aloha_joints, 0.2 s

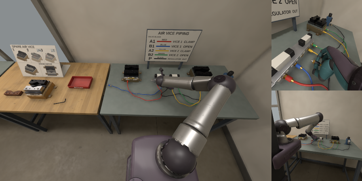R joints 39 76 55 95 59 -71 -23, 633 -104 58, 39 6 -92, 15 -99 0, 2, tips 19 34 106, 19 56 109, 7 45 62, -10 43 56, -22 42 51. Torso joints 805. Base. Head 2 54. Camera 16 155 821, 59 2 -81, 3 -100 0
[0.682, 1.327, 0.958, 1.650, 1.031, -1.242, -0.394, 0.02, 0.019, 0.034, 0.106, 0.019, 0.056, 0.109, 0.007, 0.045, 0.062, -0.010, 0.043, 0.056, -0.022, 0.042, 0.051, 0.805, 0.000, 0.000, 0.000, 0.035, 0.943]

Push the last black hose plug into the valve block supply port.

[0.622, 1.415, 0.928, 1.513, 1.054, -1.281, -0.339, 0.00, 0.019, 0.049, 0.098, 0.022, 0.040, 0.099, 0.007, 0.045, 0.062, -0.010, 0.042, 0.056, -0.021, 0.041, 0.052, 0.805, 0.000, 0.000, 0.000, 0.034, 0.943]
